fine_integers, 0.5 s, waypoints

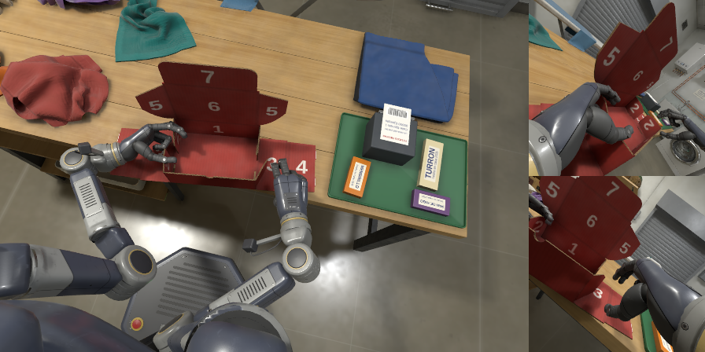R 425 -213 854, 55 19 -81, 77 25 59, 52, tips 15 13 124, 24 80 125, 6 80 125, -10 40 66, -22 39 60. L 444 60 856, -4 -99 -15, -99 5 -9, 57, tips 25 -14 124, 24 -85 125, 11 -86 125, -10 -41 65, -21 -40 58. Base. Camera 165 -201 1610, 33 3 -95, 23 -97 5
42476,-21274,85417,15804,21826,7173,5188,1525,1319,12420,2395,7999,12526,639,8015,12509,-978,4010,6634,-2156,3932,5953,44378,5961,85618,12409,-14139,11708,5652,2454,-1392,12432,2392,-8512,12528,1082,-8575,12540,-959,-4082,6508,-2139,-3956,5816,0,0,0

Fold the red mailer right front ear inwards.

38092,-20814,82376,17975,22274,4333,5215,1534,1289,12420,2431,8026,12530,636,8035,12513,-980,4010,6660,-2145,3935,5976,44344,5999,84626,12466,-13848,11542,6105,1528,-895,12411,2367,-8454,12526,606,-8554,12557,-963,-4077,6478,-2150,-3980,5819,11,39,1
